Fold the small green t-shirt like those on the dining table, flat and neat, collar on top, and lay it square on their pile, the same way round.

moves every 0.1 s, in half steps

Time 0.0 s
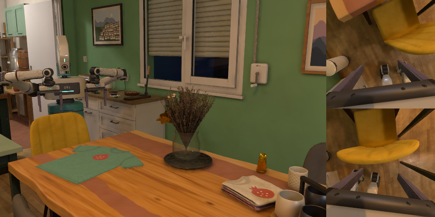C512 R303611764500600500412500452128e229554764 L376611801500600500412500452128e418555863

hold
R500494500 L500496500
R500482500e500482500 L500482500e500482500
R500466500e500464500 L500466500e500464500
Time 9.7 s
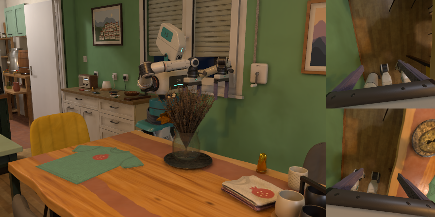C512 R546591711500600500430500429128e476534689 L605591767500600500430500429128e627535840

L499500498 B501500465
B501500458
R499500498 B500500452
B500500447
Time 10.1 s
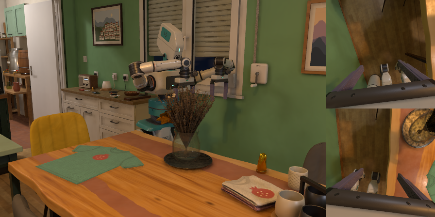C512 R531591706500600500421500439128e460534693 L597591754500600500421500439128e629535823

L498500501 B500500442
B500500437
R498500501 B500500432
R498500501 B500500428
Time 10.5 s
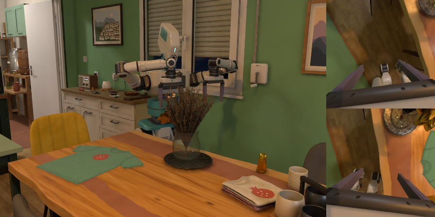C512 R509591703500600500410500456128e438534704 L583591736500600500410500456128e629535799

B500500425
B500500423
B500500421
B500500420
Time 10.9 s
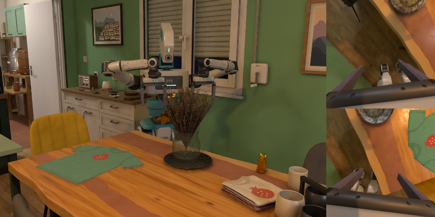C512 R482591705500600500402500479128e414534723 L563591719500600500402500479128e622535769

B500500419
B500500419
L498498501 B500500419
B500500420
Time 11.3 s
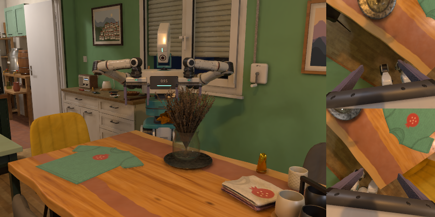C512 R456591714500600500400500505128e394534749 L537591708500600500400500504128e607535741

L500500500 B500500423
B500500425
B500500428
B500500432
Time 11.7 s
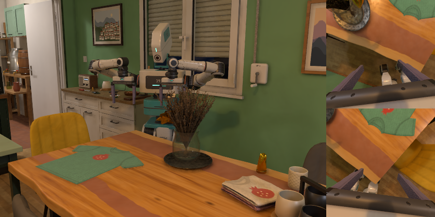C512 R435591727500600500404500527128e382534776 L512591703500600500404500527128e588535719

B500500437
B500500441
B500500446
B500500452
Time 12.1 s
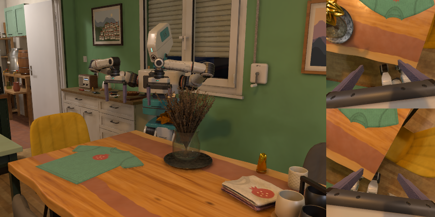C512 R420591741500600500410500544128e378534800 L492591703500600500410500544128e569535705

B500500458
L502500499 B500500464
B500500471
B500500478
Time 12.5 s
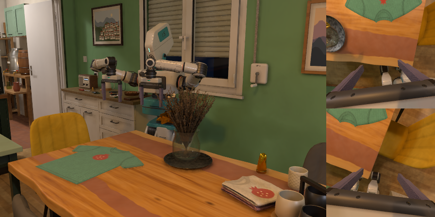C512 R413591750500600500415500553128e377534814 L481591705500600500415500553128e556535698

R501500497 B500500485
L502500499 B500500492
hold
hold
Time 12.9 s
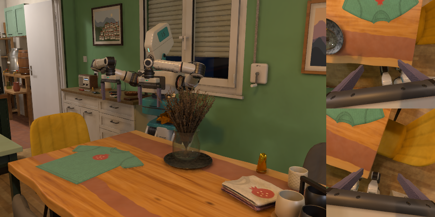C512 R412591752500600500416500555128e377534818 L479591705500600500416500555128e553535697

hold
hold
R501504491500508500497 L498504492500494500497
R502508480500514500492 L497508484500486500492
R502510474500518500500 L495510478500482500500
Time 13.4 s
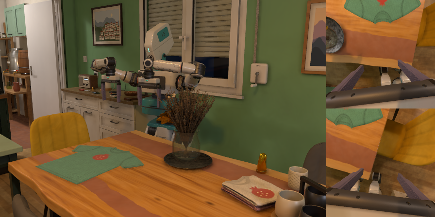C512 R412592750500600500420500559128e378534816 L479592704500600500414500550128e553536697

R501510472500522500487 L494510477500480500487
R501512470500524500500 L492512475500480500500
R502512468500526500494 L491514473500478500494
R501514466500526500500 L493514471500476500500
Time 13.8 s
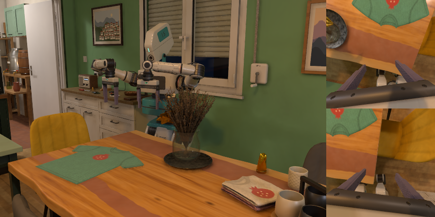C512 R413594743500600501432500573109e380534810 L477595698500600500407500536109e552537696

R503514463498528501493 L492514469500474500493
R502514461498530501500 L491514467498472501500
R502516461500532500493 L491514465498472501493
R503516459500532500500 L493516465500470500500
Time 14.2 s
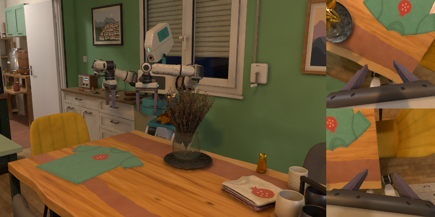C512 R413598735500600501451499587095e383534803 L475598691500600500401500515095e550538696

R503516457498532501493e519496468 L492518463500470500493
R503518457498534501500 L490516463500470500500
R503516457498534501492 L490516463500468500492e487500500
R502518455500534500500 L490518463498468501500
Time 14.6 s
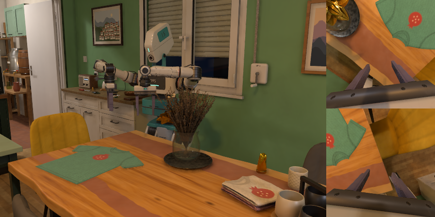C512 R414602725500600500475500597080e387534795 L474602682500600501400501491080e547540695

R504516454500534500493 L490516463498470501493
R504518454498534501500 L490518463500470500500
R502518455498534501493 L489516461500468500493
R503516457498534501500 L490516463498468501500
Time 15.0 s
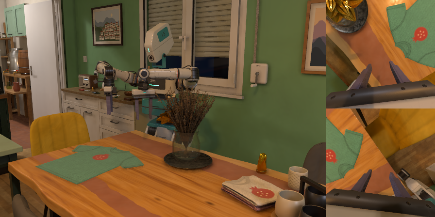C512 R415605715500600500502500600066e393537786 L471605674500600501406501467066e543541695

R503516459500534500493 L490518463498470501493
R503516459500532500500 L491516465498472501500
R501516460498532501494 L491516465500472500494
R502516461498530501500 L491514467500472500500
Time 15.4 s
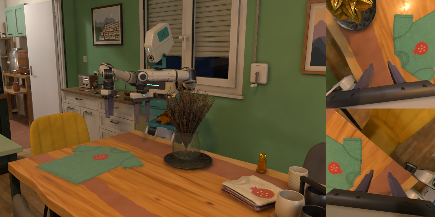C512 R416609706500600501527499596053e399540779 L470609666500600500416501446053e539544695

R502514461498528501495 L492514469498474501495
R503514463498528501500 L493514471498476501500
R502512468498526501495 L493514471500476500495
R503512470500522500500 L493512473500478500500
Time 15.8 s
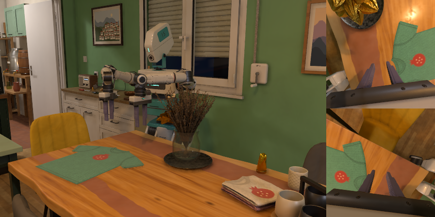C512 R416612698500600500547500588043e406543772 L468612659500600501428501431043e534546695

R501512472500522500497 L494510477498480501497
R502510474500520500500 L494510481498482501500
R501508479498516501500 L494508483500486500500
R500504487498508501500 L496504489500492500500
